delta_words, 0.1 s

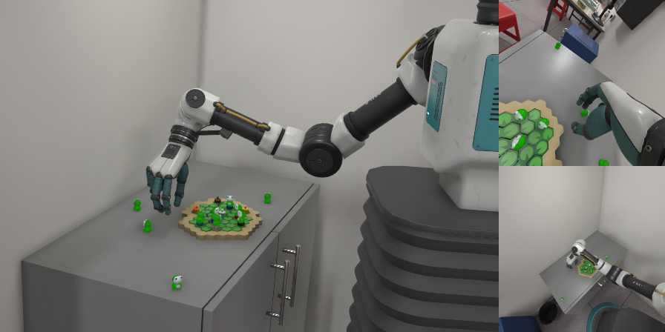R -139 541 1357, 1 100 0, -46 0 -89, 35, tips 15 22 125, 24 72 126, 6 72 125, -10 41 64, -22 39 57. Base. Camera 607, 2 31 95, 100 -7 0

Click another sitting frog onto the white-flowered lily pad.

R left 43 down 13 near 9 cw 11 close 1t500499500i500500500m500500500r500500502l500500501 B500500500
